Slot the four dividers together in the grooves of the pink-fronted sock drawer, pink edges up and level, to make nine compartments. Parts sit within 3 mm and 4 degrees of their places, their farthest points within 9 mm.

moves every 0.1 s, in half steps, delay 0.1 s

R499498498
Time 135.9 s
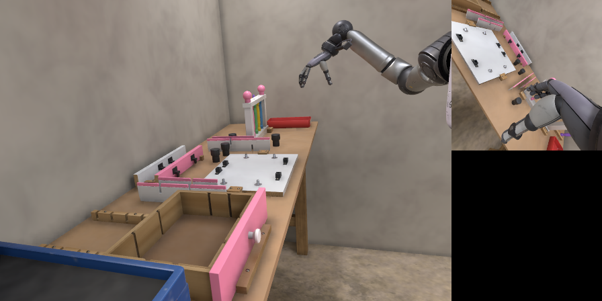C516 R585527548500600500401500512080t513490603i518589604m503590605r489590602e656530516

hold
Ri501500500r500491501
Rm501500500r500464495
Ri502500500m502500500r502446473
Rr502455456
Rr502479460
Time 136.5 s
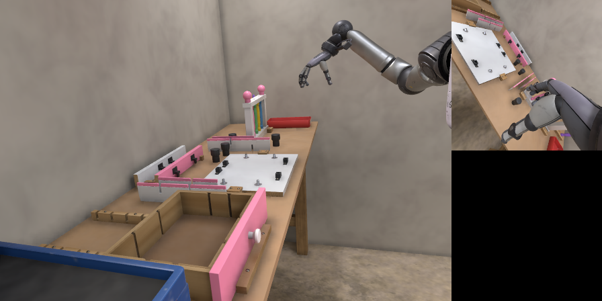C516 R585527548500600500401500512080t513490603i519589604m504590605r489555597e656530516

Rr501496477
hold
Rr500500497
B501501503
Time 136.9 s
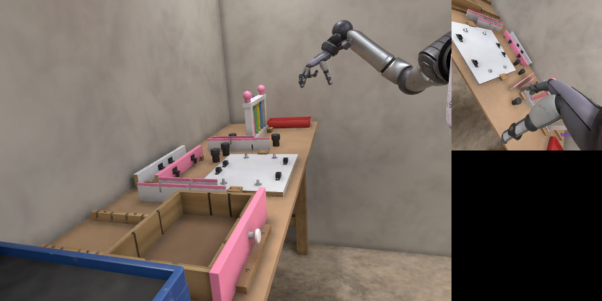C516 R585527548500600500401500512080t513489603i520589604m505590605r492533557e656530516

B504504511
B508508522
B512512533
B516516543
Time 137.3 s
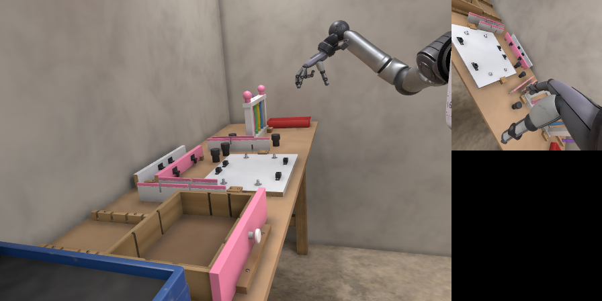C516 R579527545500600500400500509080t513489603i520589604m505590605r491534556e650530515

B519520552
B522523559
B524526566
B525528572
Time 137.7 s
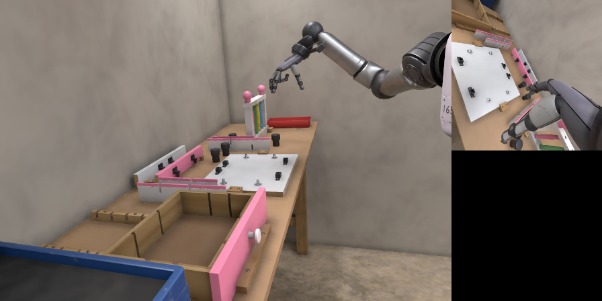C516 R550527525500600500400500494080t513489603i520589604m505590605r491534556e626530506

B526529576
B527530578
B527530579
B527530578
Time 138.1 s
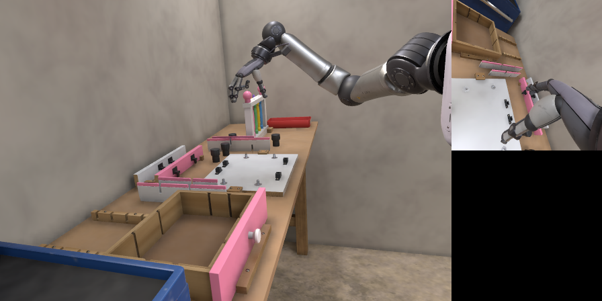C516 R514527487500600500404500471080t513489603i520589604m505590605r491534556e592530486

R502498499 B526529575
B525528571
B523525566
B521522559
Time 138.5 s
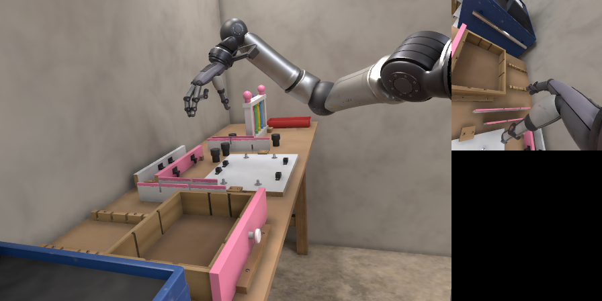C516 R487527442500600500413500450080t513489603i520589604m505590605r491534556e563530459

B518519551
B515516541
B511512531
B508507521
